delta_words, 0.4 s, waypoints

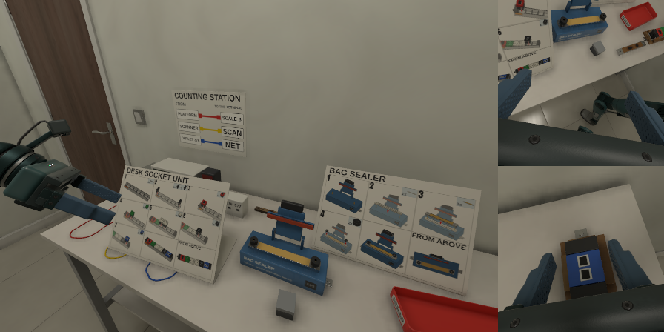R 705 465 36, 67 68 -31, -41 -2 -91, 62. L -263 221 311, 72 66 22, 48 -24 -84, 110. Base. Camera 563, 0 41 91, 100 0 0

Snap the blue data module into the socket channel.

R left 9 up 76 near 51 tipaway 0 L right 0 B500500500
